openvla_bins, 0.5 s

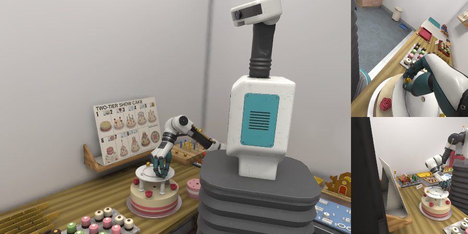R -51 244 1129, 2 100 8, -58 8 -81, 10, tips 15 33 125, 24 57 127, 6 60 126, -10 43 56, -22 42 51. Base. Camera 691, 4 -97 -25

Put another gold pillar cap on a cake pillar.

128 127 128 128 128 128 72 128 122 127 127 137 126 128 133 127 128 128 131 128 127 132 128 128 128
